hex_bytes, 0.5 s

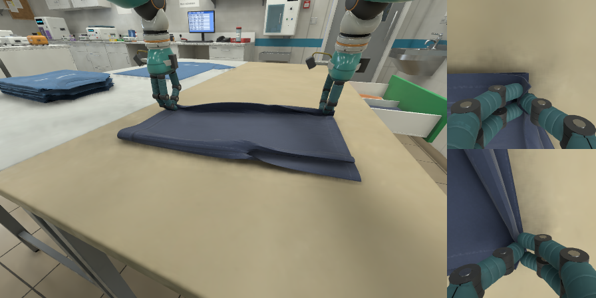R 290 169 473, 8 98 19, 37 -21 91, 0, tips 0 -6 146, 12 4 147, -12 5 147. L -152 170 504, 3 100 9, 37 -9 92, 0, tips 0 7 146, 12 -7 147, -12 -5 147. Base. Head 13 33. Camera 391, 0 54 84, 100 0 0

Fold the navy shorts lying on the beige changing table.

7FB87680475E802814B1B80062687E8009B284E80099A84B806872801800800800B338009E5870800670849800666849800800800800800
